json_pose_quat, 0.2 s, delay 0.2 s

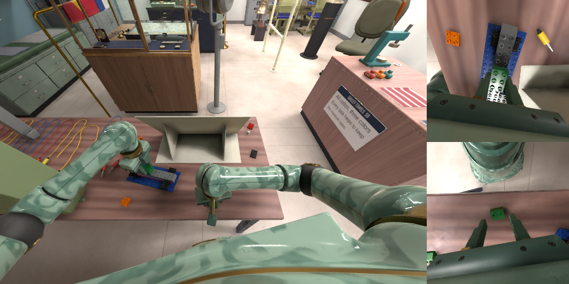R 276 -51 47, 0 0 -100, 3 100 0, 49. L 458 191 80, -1 0 -100, 89 -46 -1, 30. Base. Camera 124 -17 612, 60 -14 -79, -23 -97 0
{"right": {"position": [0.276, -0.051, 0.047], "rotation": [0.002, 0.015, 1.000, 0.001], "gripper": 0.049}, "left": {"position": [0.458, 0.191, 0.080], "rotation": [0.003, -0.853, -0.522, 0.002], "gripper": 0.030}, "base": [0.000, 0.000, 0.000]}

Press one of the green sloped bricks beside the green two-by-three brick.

{"right": {"position": [0.276, -0.051, 0.048]}, "left": {"position": [0.459, 0.191, 0.075], "rotation": [0.000, -0.853, -0.521, 0.002], "gripper": 0.020}}
